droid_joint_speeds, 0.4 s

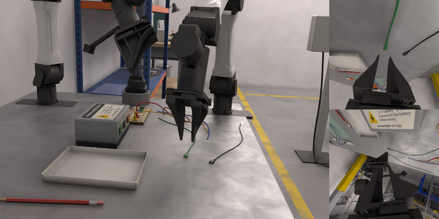R joints 62 1 102 35 107 -33, 313 22 1040, 57 43 -70, -82 17 -55, 20. L joints 19 15 105 36 92 3, 430 173 907, 40 -11 -91, 27 96 0, 24. Camera 1118 141 1168, -96 -3 -28, -5 100 4

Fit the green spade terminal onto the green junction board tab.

[0.00, 0.00, 0.00, 0.00, 0.00, 0.00, 0.74, 0.01, 0.07, 0.06, -0.11, 0.02, 0.05, 0.69]
